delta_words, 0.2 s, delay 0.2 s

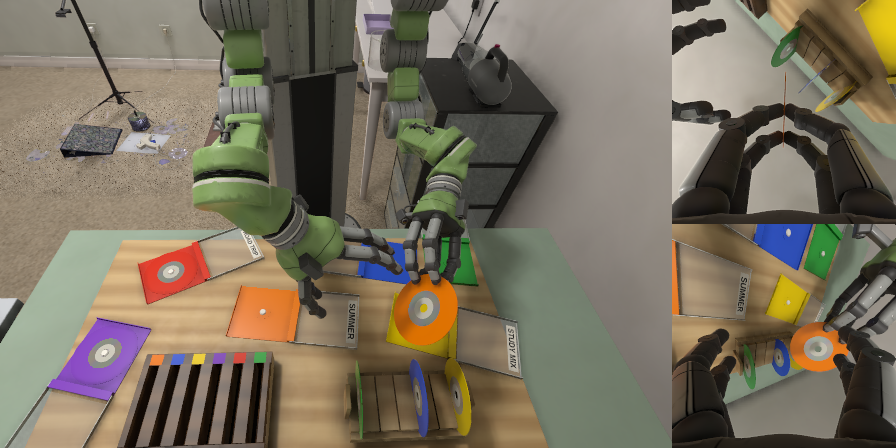R 43 459 292, 59 81 2, 79 -57 22, 123, tips 19 -69 147, 18 69 147, -18 69 147, -18 -69 147. L 166 467 307, -26 30 -92, 71 70 4, 0, tips 18 6 146, 18 -6 146, -18 -6 146, -18 6 146. Base. Camera 662, 3 75 67, 100 -4 0

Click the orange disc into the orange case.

R right 1 down 1 near 5 tipaway 14 cw 16 tipright 8 close 1t500500500i500500500m500500500r500500500 L left 74 down 8 away 27 tipaway 0t500491496i500514493m500517492r500485493 B500500500
